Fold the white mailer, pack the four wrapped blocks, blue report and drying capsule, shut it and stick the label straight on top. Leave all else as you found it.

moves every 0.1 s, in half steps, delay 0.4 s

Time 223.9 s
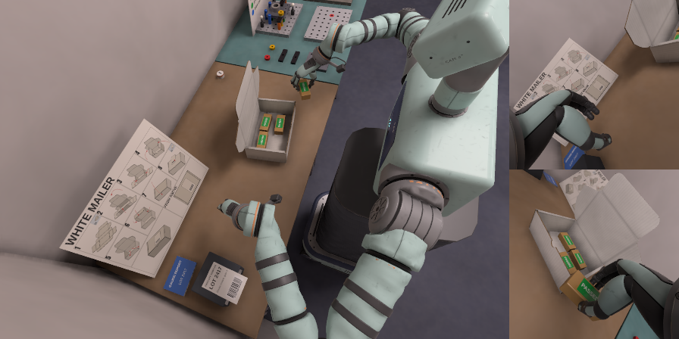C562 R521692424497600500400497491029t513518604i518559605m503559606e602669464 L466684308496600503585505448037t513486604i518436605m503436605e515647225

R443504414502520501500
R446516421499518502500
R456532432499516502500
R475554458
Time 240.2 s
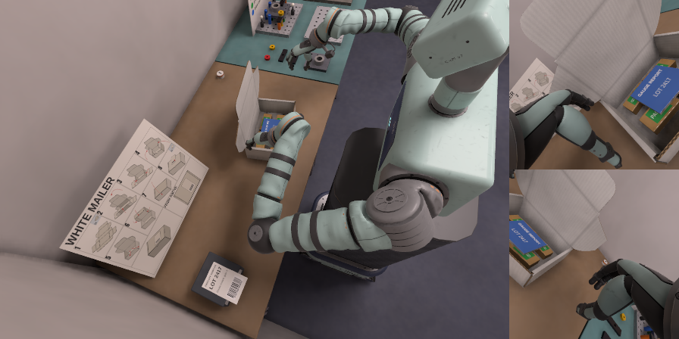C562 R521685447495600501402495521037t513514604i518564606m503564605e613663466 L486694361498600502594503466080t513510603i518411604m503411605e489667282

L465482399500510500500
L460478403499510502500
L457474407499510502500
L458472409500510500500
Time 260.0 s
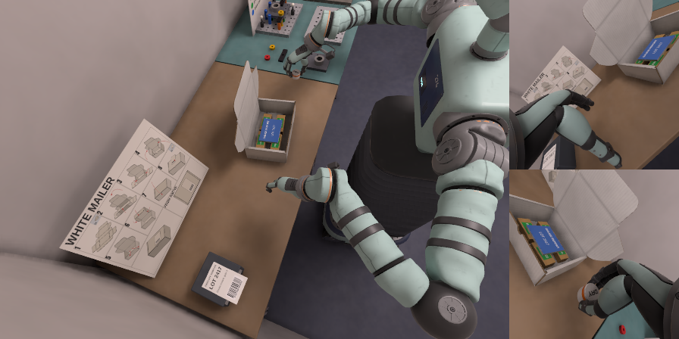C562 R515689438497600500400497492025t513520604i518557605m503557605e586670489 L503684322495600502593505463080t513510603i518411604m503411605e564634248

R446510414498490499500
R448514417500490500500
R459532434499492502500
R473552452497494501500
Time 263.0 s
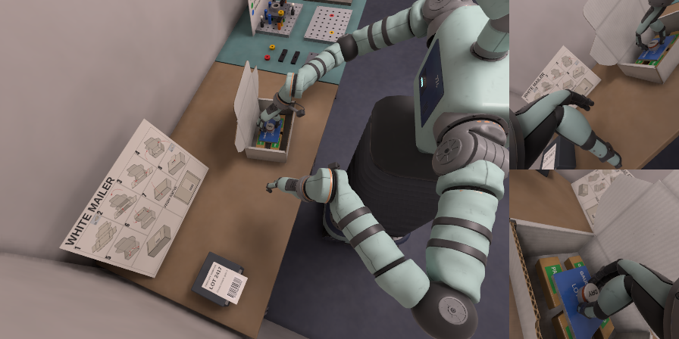C562 R491711400500600500403500477040t513512605i518566606m503565605e566677458 L503684322495600502593505463080t513510603i518411604m503411605e565634248

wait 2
R503476502
R504452505
R508430510
R516420520500502500500
R532436546499506502500
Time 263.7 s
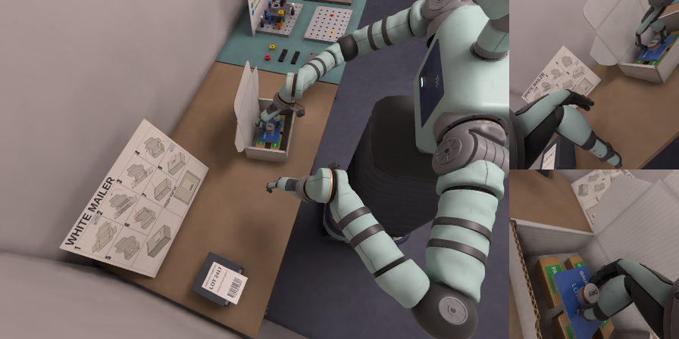C562 R491708400500600500403500477041t513512605i518566606m503566605e565677459 L503684322495600502593505463080t513510603i518411604m503411605e565634248

R549462569499508502500
R556478580500510500500
R556484583500510500500
R556486583500510500500
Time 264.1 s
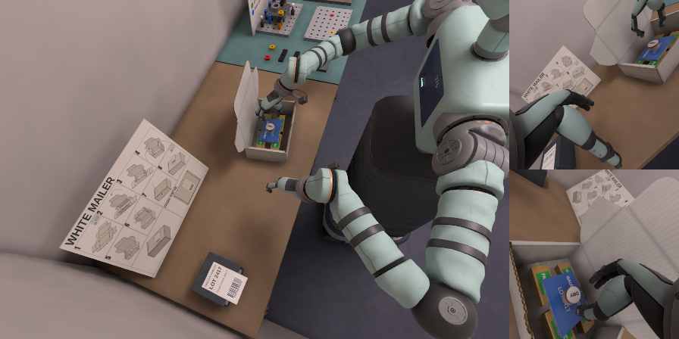C562 R495695406499600500402499480041t513512605i518566606m503566605e565672465 L503684322495600502593505463080t513510603i518411604m503411605e565634248

R558486584500510500500
R558486584502510501500
R557486581502508501500
R557486581500508500500
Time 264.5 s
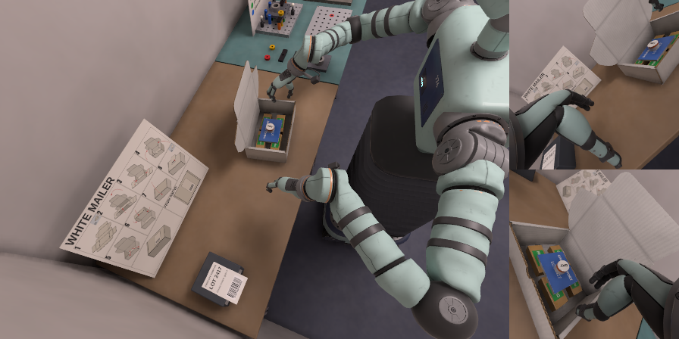C562 R506691423497600500401497487041t513512605i518566606m503566605e577673480 L503684322495600502593505463080t513510603i518411604m503411605e565634248

R556488583500510500500
R558488584500510500500e587474546
R556486583500510500500e589472540
R556486580500510500500e590466534
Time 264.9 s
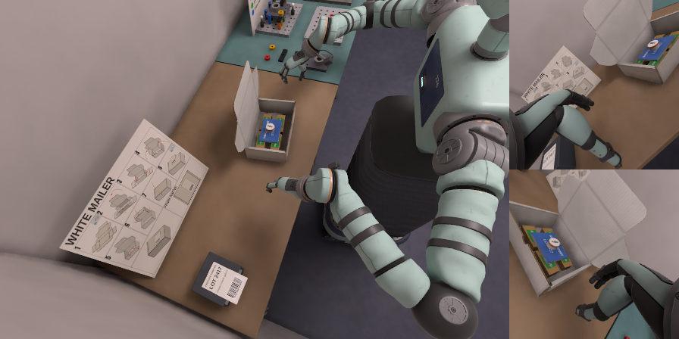C562 R518688441496600500400496493041t513512605i518566606m503566605e593669493 L503684322495600502593505463080t513510603i518411604m503411605e565634248

R552488575500510500500e585464526
R540490556
R527492536502504501500
R514496519
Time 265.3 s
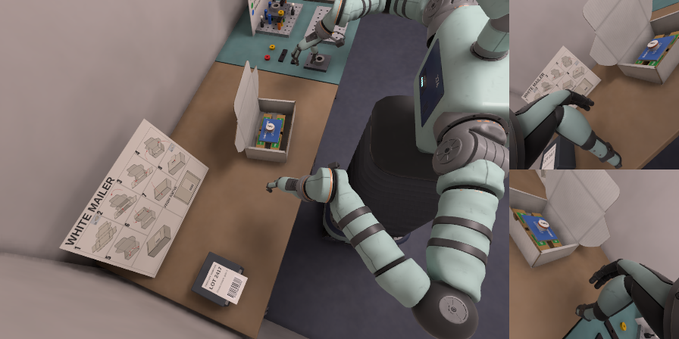C562 R531685462495600500400495502041t513512605i518566606m503566605e613663503 L503684322495600502593505463080t513510603i518411604m503411605e564634248

R504498505
hold
hold
hold
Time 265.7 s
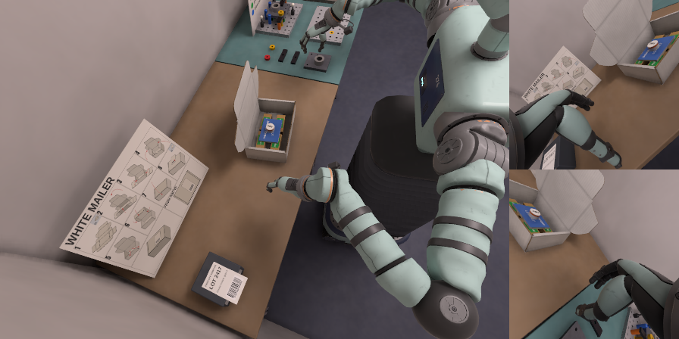C562 R536684469494600500400494504041t513512605i518566606m503566605e624658505 L504684322495600502593505463080t513510603i518411604m503411605e564634248

hold
R504498498
hold
hold
hold
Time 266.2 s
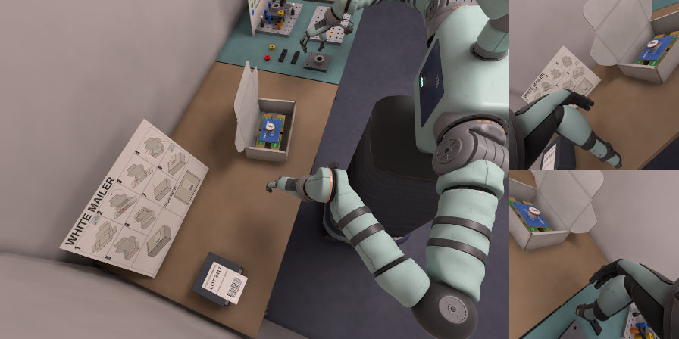C562 R536684469494600501400494504041t513512605i518566606m503566605e624658505 L503684322495600502593505463080t513510603i518411604m503411605e564634248

Lt504497501i500499499m500499500
Lt528480501i501493497m500493499
Lt548455491i503480489m500479495
Lt547432474i504474483m500470489
Lt517423461i504477482m500472486
Lt491440466
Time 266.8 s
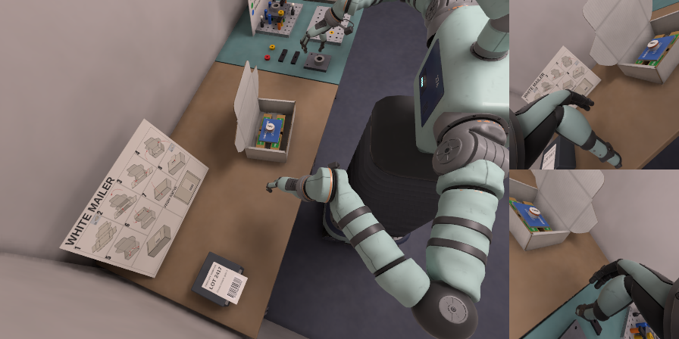C562 R536684468494600501400494504041t513512605i518566606m503566605e624658505 L503684322495600502593505463080t514509604i518411604m503411605e564634248

Lt481465480i501494493m500491492
Lt486486492i501496495m500494493
Lt492494497
Rt504502500i500503500m500501500 Lt495497499i500497497
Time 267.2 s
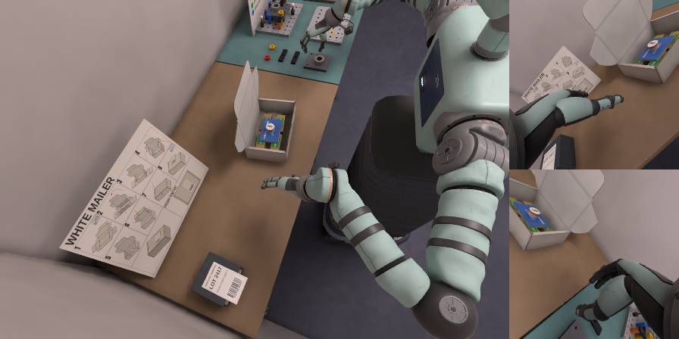C562 R536684468494600501400494504041t513512605i518566606m503566605e624658505 L503684322495600502593505463035t563428571i522383586m503378592e564634248

Rt525515498i501518498m500510501
Rt542534488i502534491m500528501 Li500498497
Rt542551474i504546480m500547492 Li500498497
Rt519558463i503538479m501547485 Li500499498
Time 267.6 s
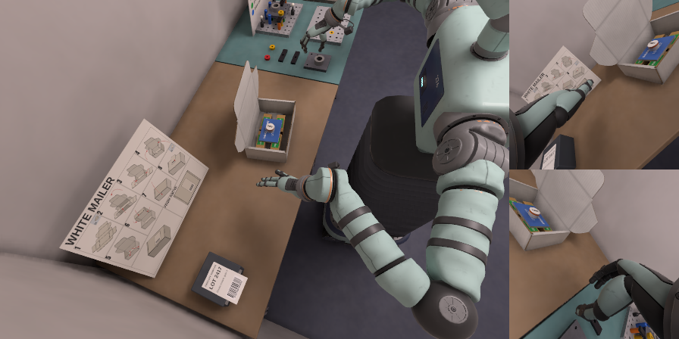C562 R536684468494600501400494504041t513512605i518566606m503566605e624658505 L503684322495600502593505463024t548414563i522381584m503372586e564634248

Rt496548466i502522484m501532484 Lt501500500i500500499
Rt487529480i501509491
Rt492512491m500509492 Li500500501
Rt493505498m500507493 Lt498499500
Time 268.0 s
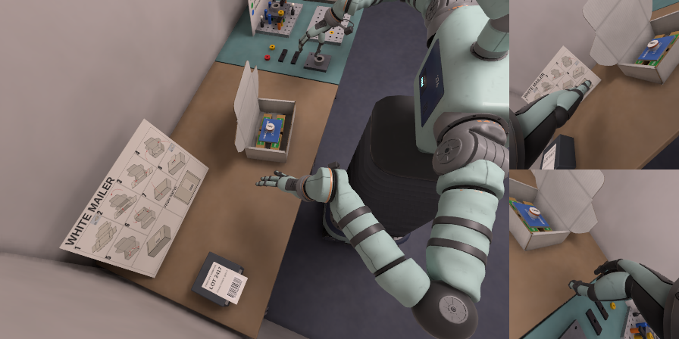C562 R536684468494600501400494504041t562557584i521611591m503609601e624658505 L503684322495600502593505463025t546413563i522379581m503372585e564634248

R500498486499500502500i500501499m500505495 L494500501502504501500
R492502464498496506500t496502499 L483506508504512505500t499500500
R484506440500494512500 L471510512506520506500i500499499
R477510417499492516500e456562469 L463512514507524507500t501500500
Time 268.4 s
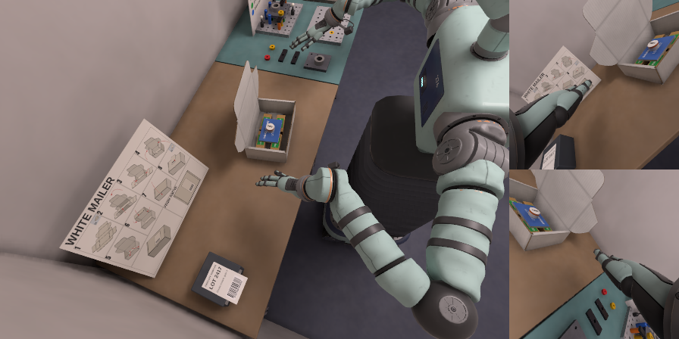C562 R536684468494600501400494504026t551585563i522620582m504627588e624658505 L503684322495600502593505463025t547413563i522379581m503372585e564634248

R474512403499490521500e450574456 L459514516509524508500
R475510398498490522500e450574449 L459516516509526508500
R475510398496488521500e451572443 L460514517509526508500
R473512400497488519500e454566438 L460512517511526509500
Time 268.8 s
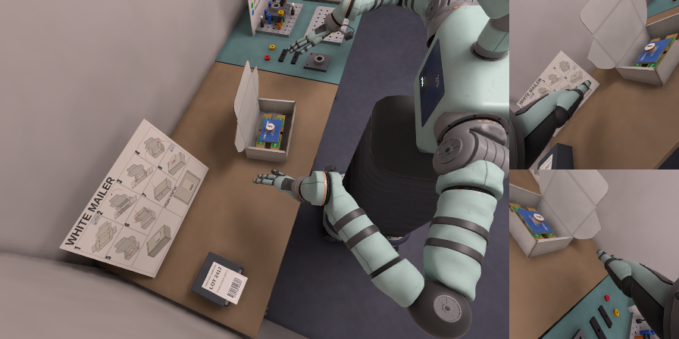C562 R532686456487599499401487500025t547587562i522620581m504629586e617666501 L497686325492599507586510451025t546413563i522379581m503372585e563639250

R473514400499490521500e459560434 L460514517511526509500
R473512400498490522500e464552434 L460514517508526510500
R475512401496490521500 L460514517508526510500
R475512401497488519500 L458512518508524510500
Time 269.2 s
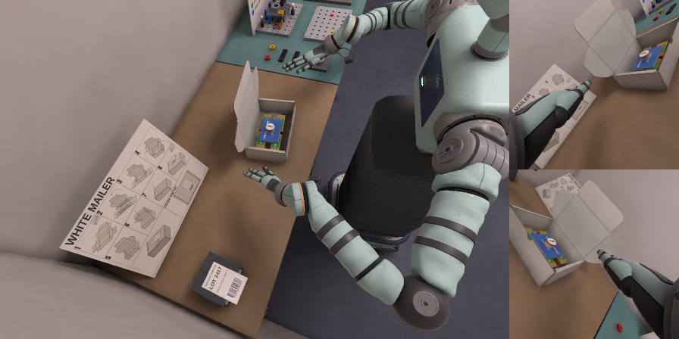C562 R525689433472596496404471493025t547587562i522620581m504629586e606682489 L487690329489598516574519435025t547413563i522378580m503372585e558646253

R472514406499488521500 L458512518508524510500
R467514415497490519500e467516448 L460514517509526508500
R460510429498492515500e461506456 L460514517509526508500
R452508448498494511500e459498464 L459514519508526510500
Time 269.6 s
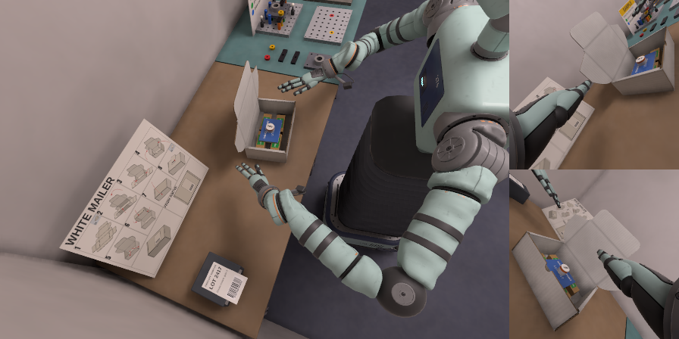C562 R520692413459591493410458487025t547587562i522620581m504629586e598693473 L479694333487596524561527425025t547413563i522378580m503372585e553654259

R449506465498496506500e459490474 L460514522508526510500
R448504481e461486483 L460514526506524509500
R449502491499500502500e464482486 L475510539505520508500
R448500496 L499504554504512505500
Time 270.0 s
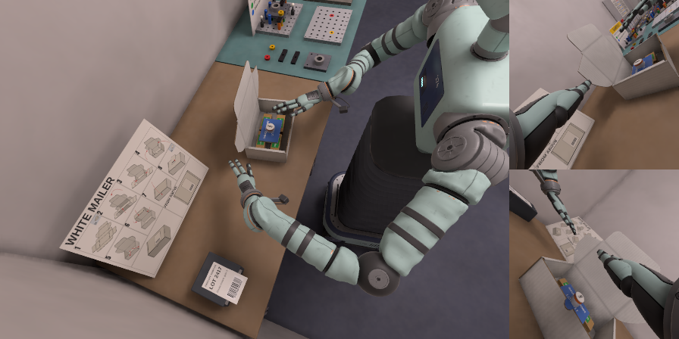C562 R509695394448585488417447482025t547587562i522620581m504629586e589695463 L468698337487593534540537416025t547413563i522378580m503372585e546664270

R454498497 L513498554
R461500499 L515496540
R472500499 L509496523
hold
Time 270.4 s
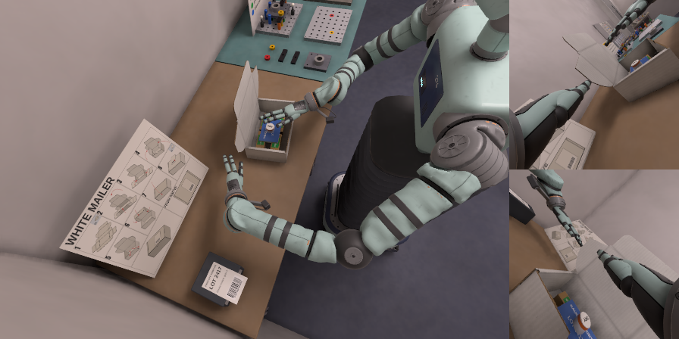C562 R497696389447584488418446481025t547587562i522620581m504629586e581691458 L462701346489591541525542413025t547413563i522378580m503372585e539668283

L503496502
R502496504
hold
hold
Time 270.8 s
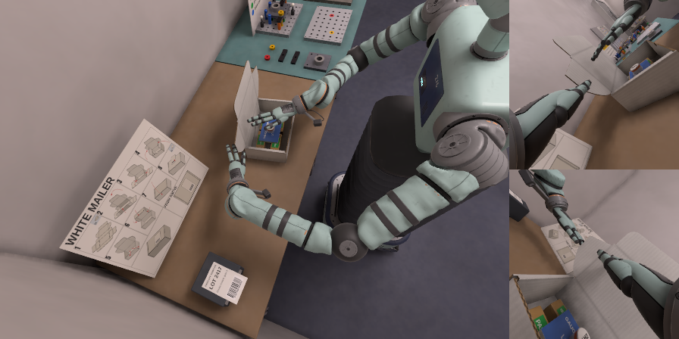C562 R491696388447584488418446481025t547587562i522620581m504629586e577689456 L464701352488591541525542413025t547413563i522378580m503372585e539669284

hold
R502498504 L502496504
hold
hold
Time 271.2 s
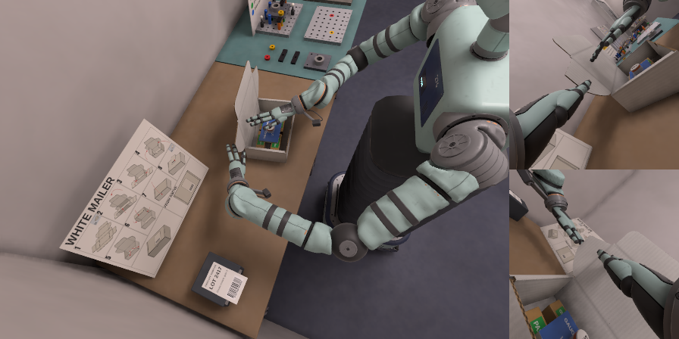C562 R491696389447584488418446481025t547587562i522620581m504629586e577689456 L464701352488591541525542413025t547413563i522378580m503372585e539669284

hold
L524498496500496500500
L546498494500492500500
L562500496499484502500i500501501
L567500502500476500500
L567500514500472500500i502501501
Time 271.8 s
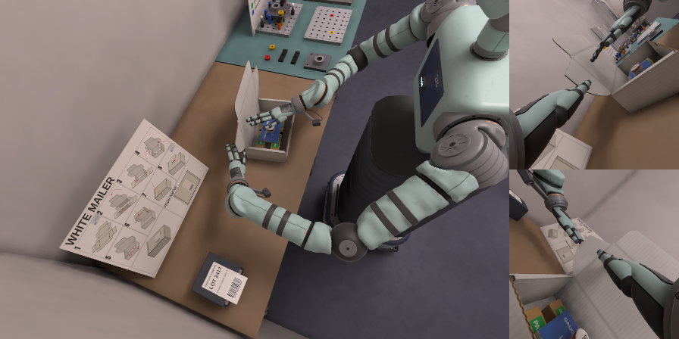C562 R491696389447584488418446481025t547587562i522620581m504629586e577689457 L465701351488591541527542413025t547413563i522378580m503372585e540669282

L565500525500472500500
L560500536500474500500i503501500
R503498502 L551498539502476501500
R525496506 L529496528502486501500i504502501
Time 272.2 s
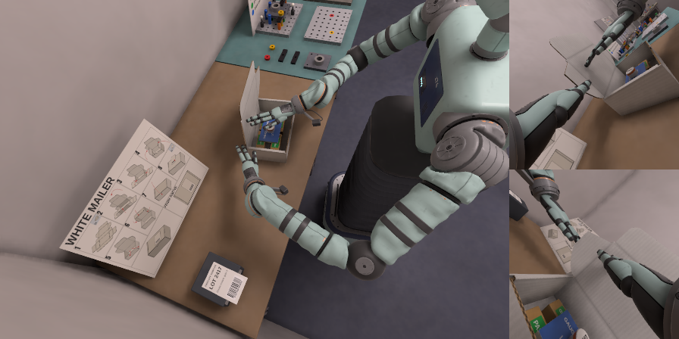C562 R491696389447584488418446481025t547587562i522620581m504629586e577689457 L478702352481591537541542419025t547413563i521379581m503372585e550668269

R549494512m499500499 L510496511499496502500i505501501
R574494518e544518528 Li505500500
R589494528500498500500 L504498505i505499499
R583496553500494500500 L512496519499494502500i505500500
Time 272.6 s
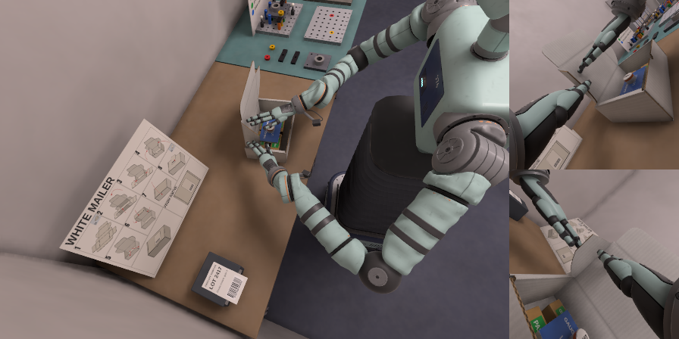C562 R492696389447584488418446481025t547587562i522620581m504629586e579690457 L488702358475591535554542428024t547413563i520380581m503372585e555673268

R565500577500490500500m501500500 L519496533499488502500
R544502594500486500500e556452609 L520498543497486501500
R524504603500484500500e551426613 L518498547497488501500
R513506606499484497500 L512500548
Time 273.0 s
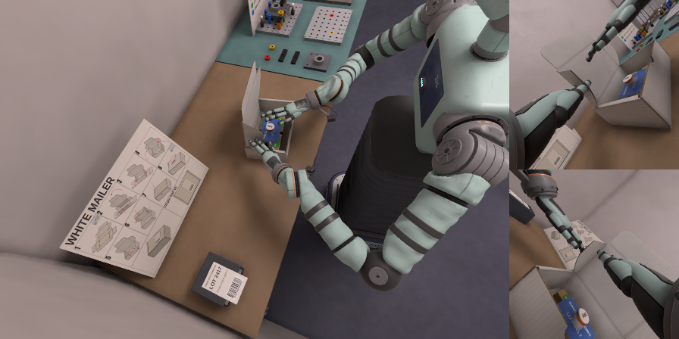C562 R510695396447584487419445480025t547587562i522620581m503629585e591693467 L489702360474590534556543429024t547413563i522381582m503372585e556676269

R512504607499484497500 L506500546m500501501
R513504606500482500500 L493502541i498499500m503500501
R512504605500482500500 L479498534i497499499
R509504605500484500500 L475498524m503501501
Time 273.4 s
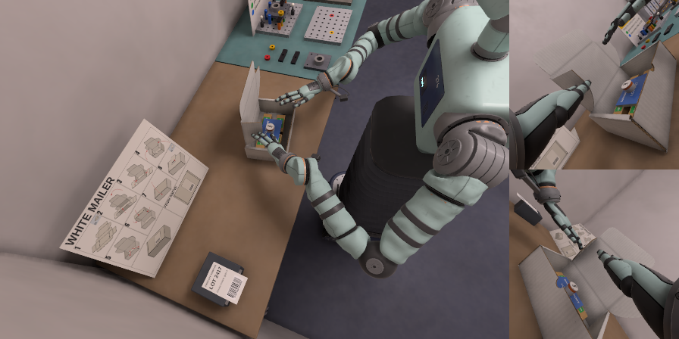C562 R516696415448584482421445472025t547587562i522620581m504629585e604680490 L492702368471590531562543434024t547413563i525381582m502372585e558685279

R502504601500482500500 L479498515i498500500m502499499
R481506593500478496500 L490498505500500500500m502498498
R455504583502476494500 Lm501497498
R428500565504476493500e400424489 Lm500498498
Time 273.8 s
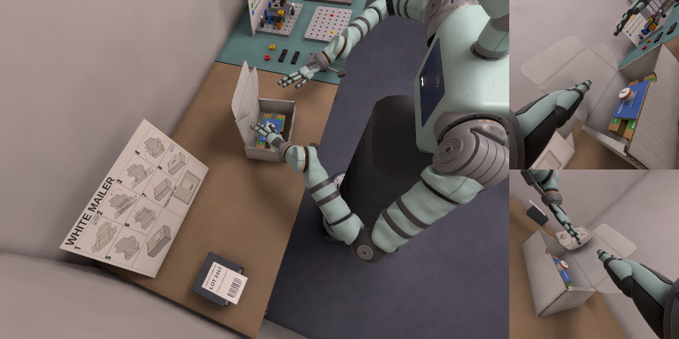C562 R518698441452584475426446460025t547587562i522620581m504628585e614658504 L489702377471591531562542434024t547413563i523380582m504372587e553687286

R411500547508474491500 Lm499499499
R406502535509474489500 Lm498499499
R411500529511478490500 Lm498498498
R432498521509484494500 L501496498m497498497
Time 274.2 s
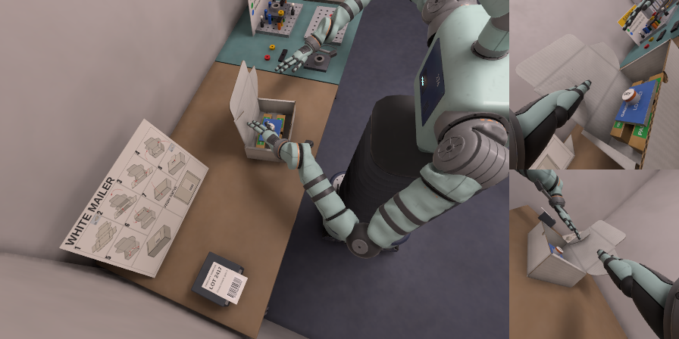C562 R511700458458585468432447449025t547587562i522620581m504628585e601638506 L487702378471591531562542434025t547413563i522380581m506371586e552687287

R456498513505490496500 Lm497499499
R478498505502494497500 Lm497499499
Lm497500499
Lm498499499
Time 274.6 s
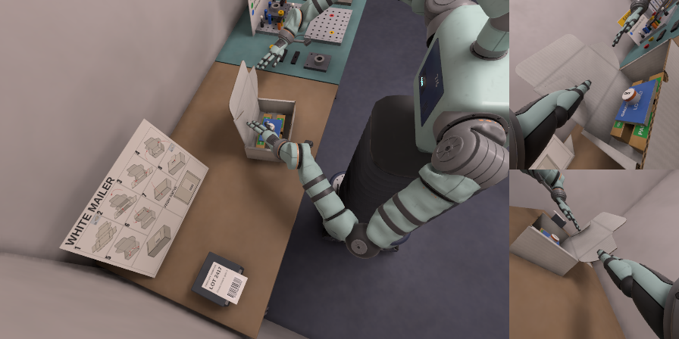C562 R492701466470590467440455434025t547587562i522620581m504628585e578636496 L487702378471591531562542434025t547413563i522380581m505370585e552687287

Lm498499498
Lm498500499
Lm498501501
R500496496 L499498497m499500499
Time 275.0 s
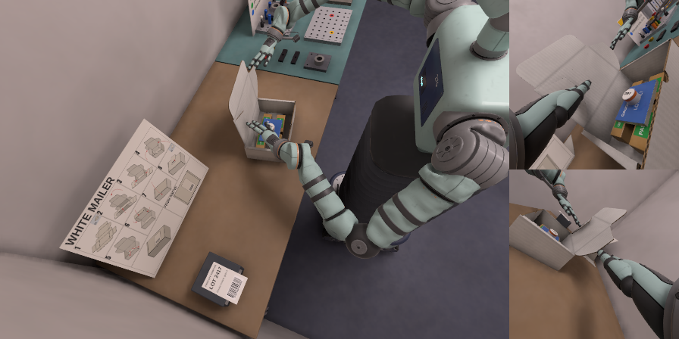C562 R487701468473591467442458431025t547587562i522620581m504628585e574637493 L487702378471591531562542434025t547413563i522380581m504370585e552686287

R502496494 Lm499503502
Lm499499497
L501498498m499498496
Lm499497494
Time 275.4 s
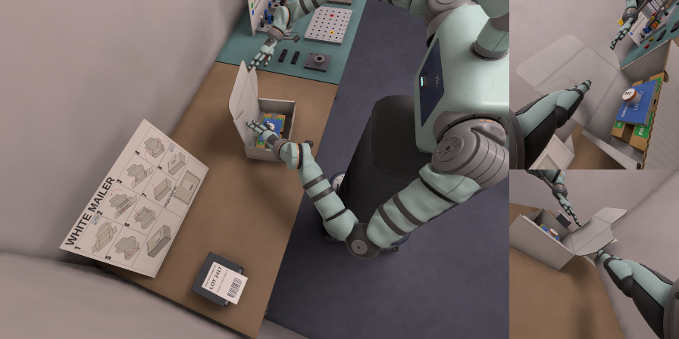C562 R487701467473591467442458431025t547587562i522620581m504628585e574637493 L487702378471590531562543434024t547413563i522380581m503372587e552686287

L501498498m499497493
R500496486 L509498486m500498494
R498496463 L522496469m500498495
R496496447 L546492468503498502500m500496494
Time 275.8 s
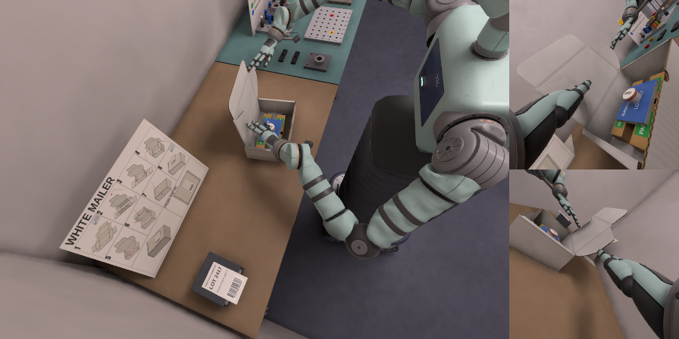C562 R487701467473591467442458431025t547587562i522620581m504628585e574637493 L487702378471591531562543434024t547413563i522380581m503373589e552686287

R496496447 L574488481509492508500m500499499
R500496462 L580482513513488513500m500500501
R502496485 L569478551513486513500
R503498499 L546478581508484510500m500501504
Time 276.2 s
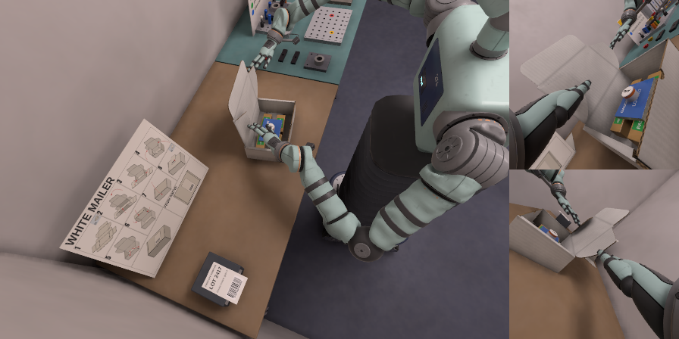C562 R486701462473591467442458431025t547587562i522620581m504628585e573636493 L490702374471590531562543434025t547413563i522380581m503371582e557687282

L518480599502486504500
L497484598500490500500m501501502
L484488585500492500500m501501502e474504593
L477492566e458488559
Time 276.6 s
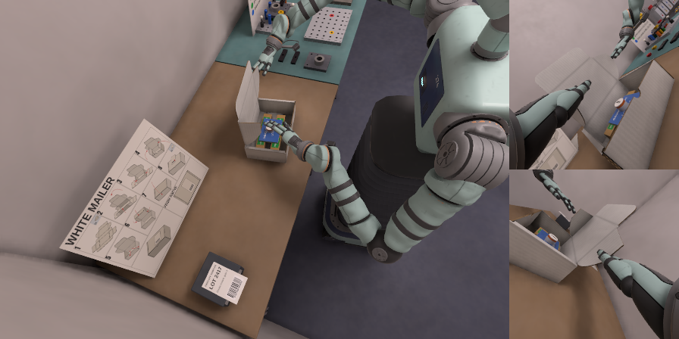C562 R486701455473591467442458431025t547587562i522620582m504628585e573636492 L505698380460584536563554444025t547413563i522380581m503370582e572701294

L470494547e446476529
L467496533502500501500e443470511
L468498525e452474508
L477498514e471484508
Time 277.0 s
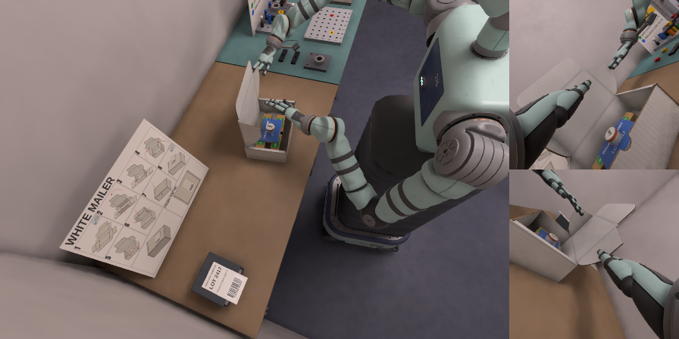C562 R486701456473591467442458431025t547587562i522620582m504628585e573636492 L502696402457584532567554449025t547413563i522380581m504370585e566702315

L491498504
hold
hold
L502496497
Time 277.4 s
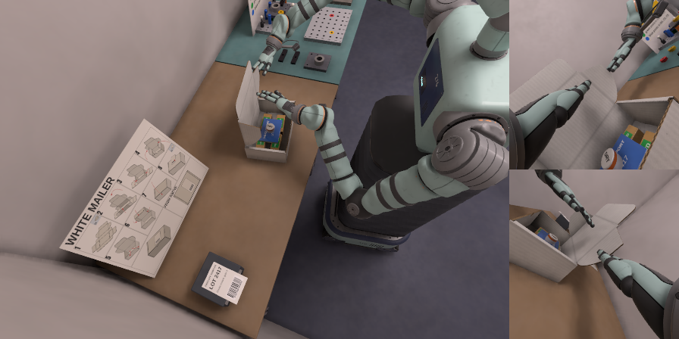C562 R486701456473591467442458431025t547587562i522620582m504628585e573636492 L496696408457584533567554450025t547413563i522380581m504371585e557697317

hold
hold
L502496497
hold
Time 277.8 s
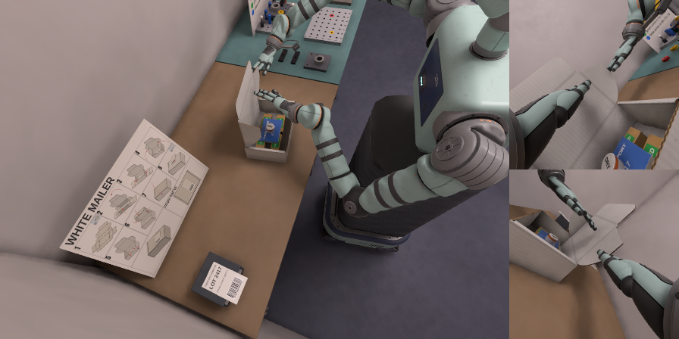C562 R486701456473591467442458431025t547587562i522620582m504628585e573636492 L495696408457584533567554450025t547413563i522380581m504371585e557697317

hold
R524498492502504501500
R546500484502510501500
R557500477500518500500
R558498468500524500500i501500500
R556500457500528500500i502500500
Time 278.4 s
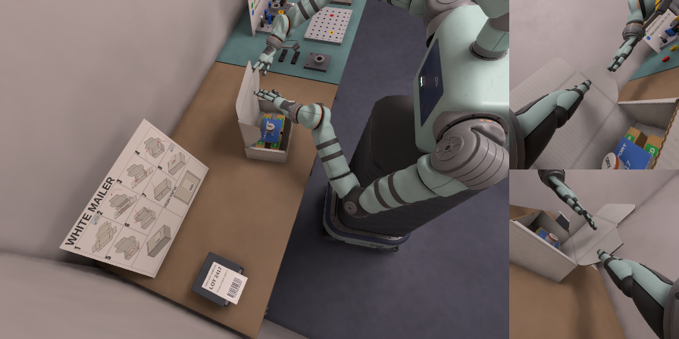C562 R486701456473591467441458431025t547587562i522620582m504628585e575635494 L495696408457584533567554450025t547413563i522380581m504371585e557697317

R548500450500528500500 Lm500499499
R537498445500526500500i503500500 Lm499499499
R527498446499524502500 L500496496m499499498
R515498465501514503500 L498494477502500504500m499501500
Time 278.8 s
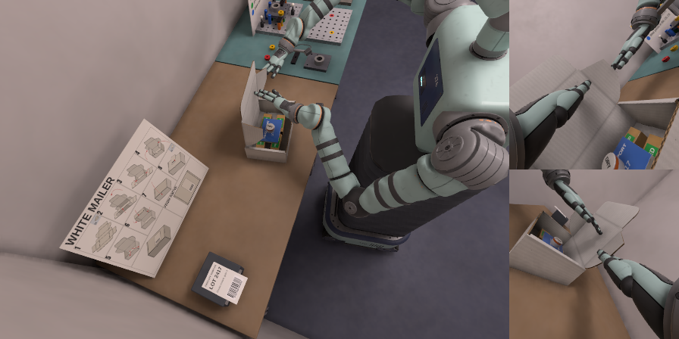C562 R498702451468591473431458441025t547587562i521620581m504628585e586635501 L496696408457584533567555450025t547413563i522380581m504371586e557697317

R505496482502506501500i505500500 L494492454506500509500m499500500
R501496472502506501500i505500500 L485488434510500514500
R504496457501510503500i505500500 L478484427514500519500
R501496451501512503500i505500500 L476482444514500519500
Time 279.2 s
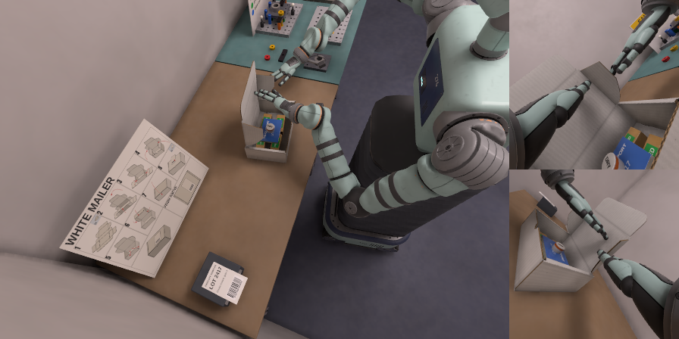C562 R506702441463591479420458457025t547587562i520620581m504628585e592643503 L495695407456583534566556450025t547413563i522380581m504371585e557698315

R497498448500510500500 L480484468510500514500
R492500450 L488490485505500508500
R485500453502500501500m500501500
R473498464i498500500 L501498498502500501500
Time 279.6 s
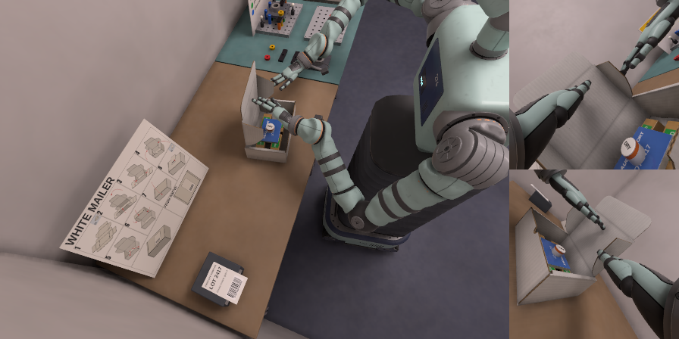C562 R506702433461591483417458464025t547587562i523620582m504628585e590648501 L491692394446574541559568455025t547413563i522380582m503371586e560698302

R465496477i497500500m502500500
R468496487m502500500
R477498492
R488498497
